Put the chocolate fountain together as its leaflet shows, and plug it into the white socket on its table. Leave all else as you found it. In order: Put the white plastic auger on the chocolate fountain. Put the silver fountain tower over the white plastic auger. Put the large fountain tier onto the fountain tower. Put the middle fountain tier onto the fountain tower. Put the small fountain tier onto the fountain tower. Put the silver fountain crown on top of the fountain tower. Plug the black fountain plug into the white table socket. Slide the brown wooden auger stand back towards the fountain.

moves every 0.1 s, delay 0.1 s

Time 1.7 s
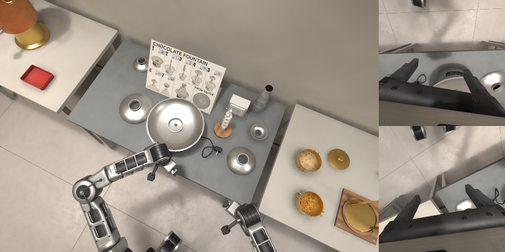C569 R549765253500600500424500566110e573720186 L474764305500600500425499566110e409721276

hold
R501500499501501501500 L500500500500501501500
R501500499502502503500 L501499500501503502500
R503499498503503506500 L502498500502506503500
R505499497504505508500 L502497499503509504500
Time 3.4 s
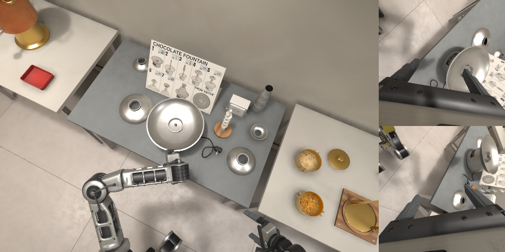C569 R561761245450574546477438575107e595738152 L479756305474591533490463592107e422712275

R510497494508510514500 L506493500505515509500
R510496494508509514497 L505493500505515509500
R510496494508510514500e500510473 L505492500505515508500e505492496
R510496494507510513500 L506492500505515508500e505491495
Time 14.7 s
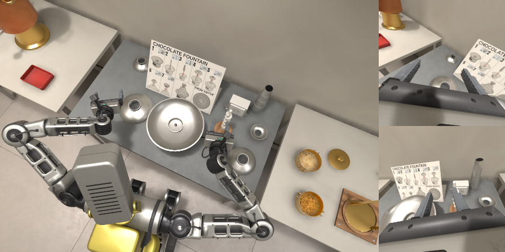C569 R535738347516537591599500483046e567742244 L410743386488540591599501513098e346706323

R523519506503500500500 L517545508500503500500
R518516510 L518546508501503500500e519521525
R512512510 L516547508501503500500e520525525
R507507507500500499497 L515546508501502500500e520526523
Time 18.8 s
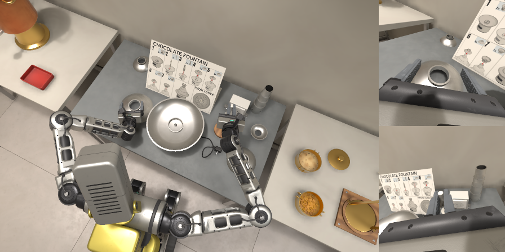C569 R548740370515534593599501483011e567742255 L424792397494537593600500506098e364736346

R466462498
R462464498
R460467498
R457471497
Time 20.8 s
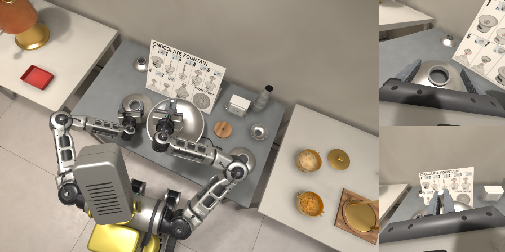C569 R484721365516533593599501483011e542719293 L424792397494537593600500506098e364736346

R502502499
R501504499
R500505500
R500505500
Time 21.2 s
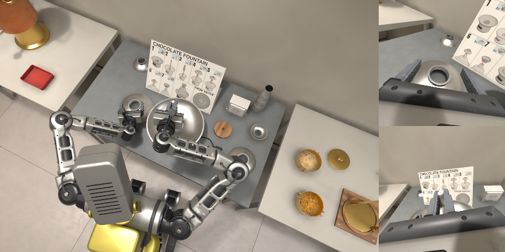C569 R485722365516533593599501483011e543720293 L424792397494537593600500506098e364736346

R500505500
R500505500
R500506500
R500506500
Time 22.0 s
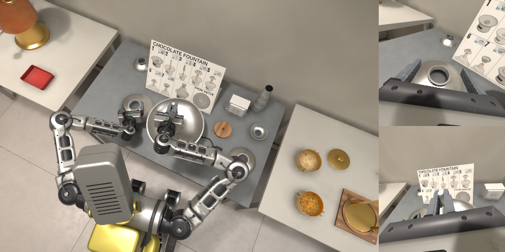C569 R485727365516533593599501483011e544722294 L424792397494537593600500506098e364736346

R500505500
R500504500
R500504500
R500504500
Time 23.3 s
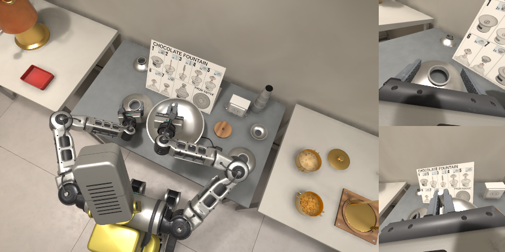C569 R484729365516533593599501483011e544724294 L424792397494537593600500506098e364736346

hold
hold
hold
hold
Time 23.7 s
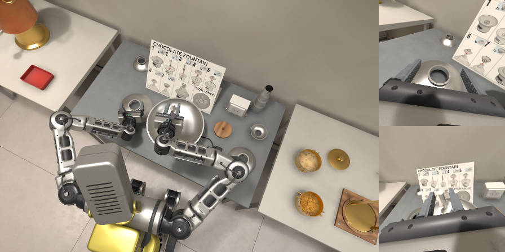C569 R484729365516533593599501483034e544724294 L424792397494537593600500506098e364736346

hold
hold
R500497499
R499492496
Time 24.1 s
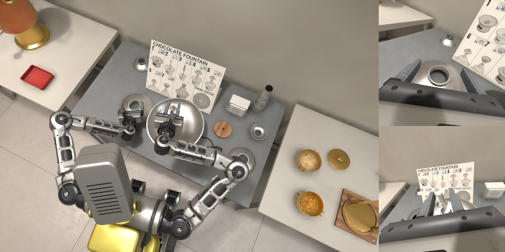C569 R484729365516533593599501483034e544724294 L424792397494537593600500506098e364736346

R499484491500501500500
R499478485500502500513
R512481484500504501500
R531489487500506501518
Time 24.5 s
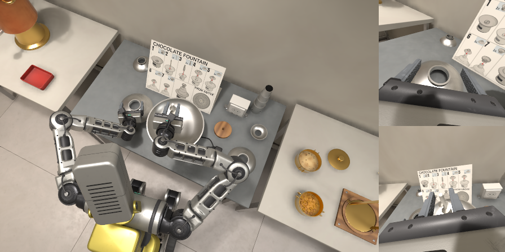C569 R484723361517533593598501482039e543720293 L424792397494537593600500506098e364736346

R544501493500508500500
R547512499501509500508
R547520504500509500500
R547523507500509500508
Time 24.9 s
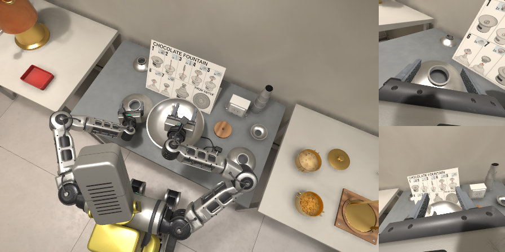C569 R501722357527533591596502471065e552723284 L424792397494537593600500506098e364736346

R546523507500508500500
R545524507500508500508
R544524507500509500500
R544525508500509500507
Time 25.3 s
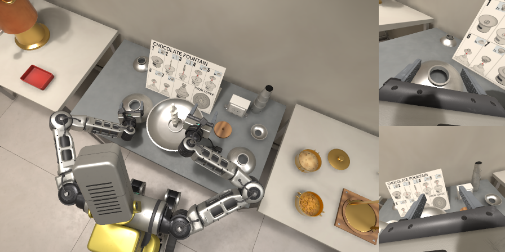C569 R522733360538533586591502459081e560732275 L424792397494537593600500506098e364736346

R544525508500508500500
R544525508500508500500e507511485
R544524509500508499500
R543524510500507499500
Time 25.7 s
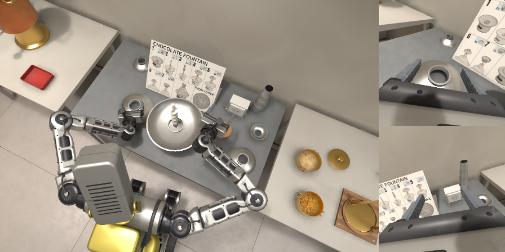C569 R542744364549533581585502447088e563739268 L424792397494537593600500506098e364736346

R543524512500507500500
R542524514500506500500
R541523516499505500500
R540522519499505500500
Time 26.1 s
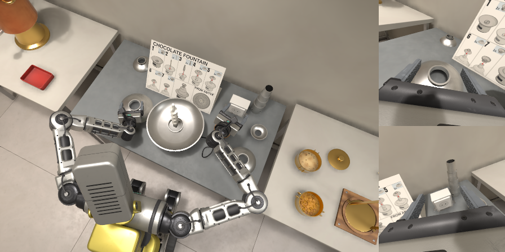C569 R561755369558533575579501439088e564743266 L424792397494537593600500506098e364736346

R538521523500504500500
R536519525500503500500
R532517524499502500500
R525513522
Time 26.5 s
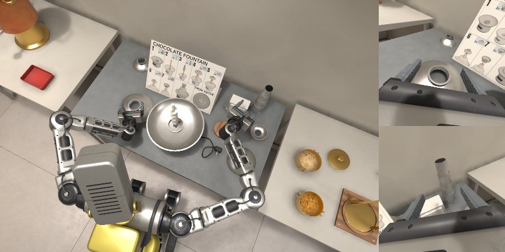C569 R579764379562534571575501434088e563747270 L424792397494537593600500506098e364736346

R518509517500501500500e495499515
R512506512
R506502507
hold
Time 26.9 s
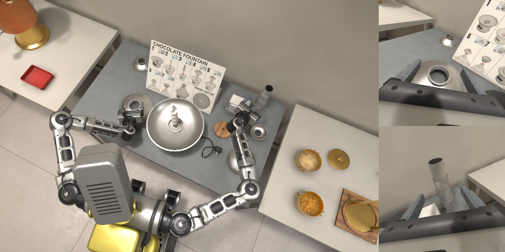C569 R588769386564534569574500432088e560747277 L424792397494537593600500506098e364736346

hold
hold
hold
R504502504
R508504509
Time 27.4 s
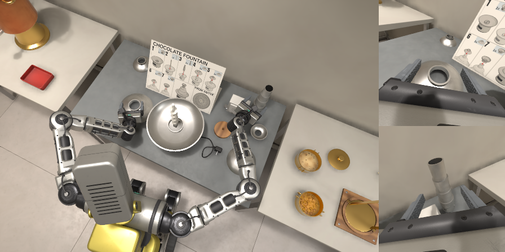C569 R588769387564534569574500432088e560747277 L424792397494537593600500506098e364736346

R513506516
R517508520
R519510522
R519510521500500500495
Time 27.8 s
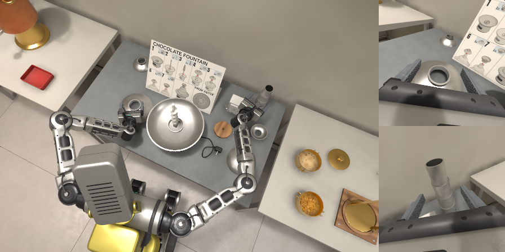C569 R594772393564534569574500432088e557749283 L424792397494537593600500506098e364736346

R516508517
R512506513500500500487
R508505510
R506504508
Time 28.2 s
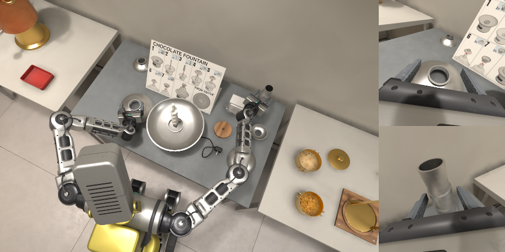C569 R601776401564534569574500432070e550751293 L424792397494537593600500506098e364736346

R504502505
hold
hold
R500500500500500500460
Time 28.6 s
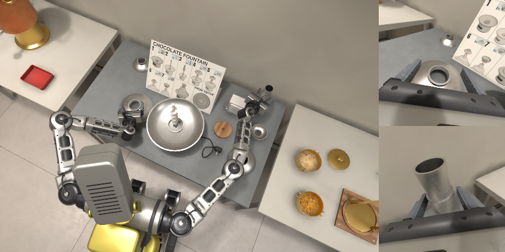C569 R603777403563534569574500432070e546752297 L424792397494537593600500506098e364736346

R500500500500500500460
R500500500500500500460
R500500500500500500490
R500499500500500500490
R500496500500500500490
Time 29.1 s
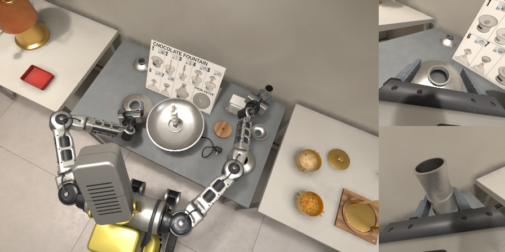C569 R603777403563534569574500432051e546752297 L424792397494537593600500506098e364736346

R500492500
R500485500
R499482499
R499484499
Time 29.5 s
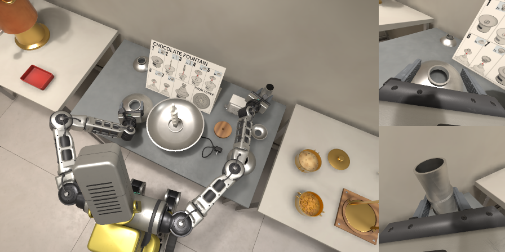C569 R603773403563535569574500432051e547750297 L424792397494537593600500506098e364736346

R500488500
hold
R500497500
hold
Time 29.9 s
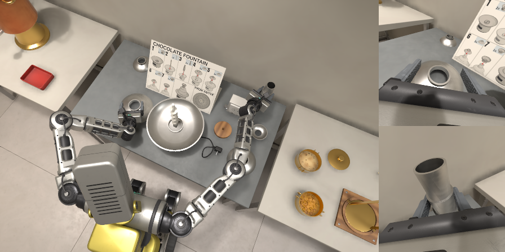C569 R603770403563535569574500432051e547748296 L424792397494537593600500506098e364736346

hold
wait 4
R498492500
R497484501500499500500
R496474502500498500500
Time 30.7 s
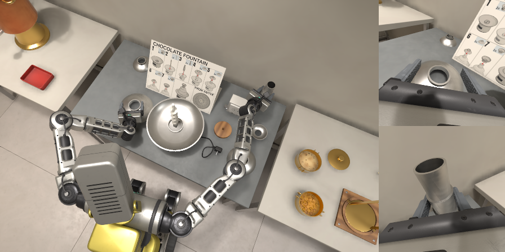C569 R602767404563535569574500433051e547748296 L424792397494537593600500506098e364736346

R494467502500498500500
R490458502501497500500
R486452501501496500500
R481451499501495499500
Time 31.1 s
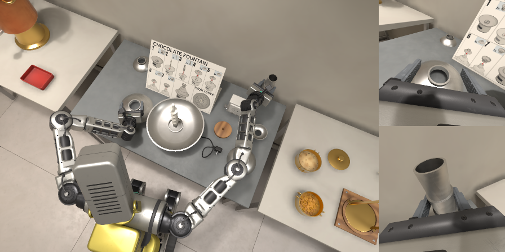C569 R599752404560535572577500436051e547742296 L424792397494537593600500506098e364736346

R475454498501494499500
R470457497500494500500e503479491
R467459495500494500500
R464462494501494500500
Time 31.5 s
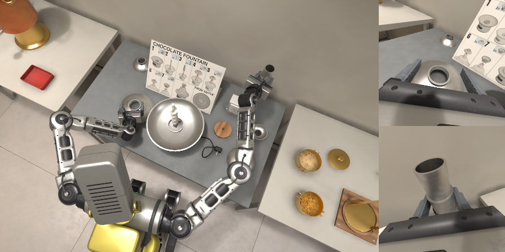C569 R587732403554535577582500443051e549733292 L424792397494537593600500506098e364736346

R463464492501495500500
R461465491500495500500
R460466490500495500500
R460468489501495500500
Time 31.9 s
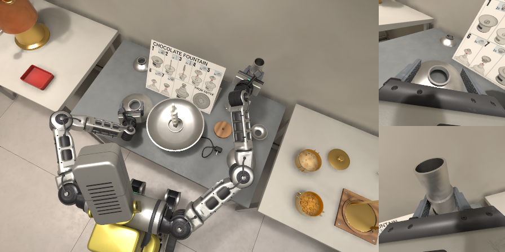C569 R570717400547535581586500450051e550726289 L424792397494537593600500506098e364736346

R459468488501495500500
R459469487501496500500
R459470486500496500500e493482497
R459471486500496500500e491481497
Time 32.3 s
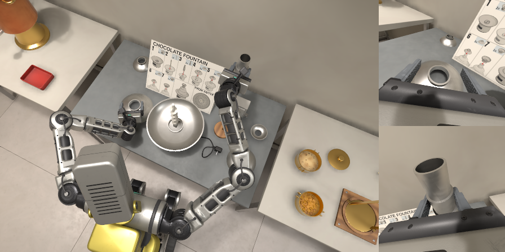C569 R552703394542534584590500456051e548720287 L424792397494537593600500506098e365736346

R458471485501496500500
R458473485501497500500
R458473484500497500500
R457474483500497500500
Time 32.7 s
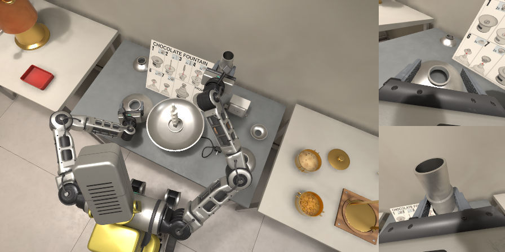C569 R534691387537534586592501460051e544712287 L424792397494537593600500506098e364736346

R457474482501497500500
R457476482
R457477482500498499500
R456479481500497499500
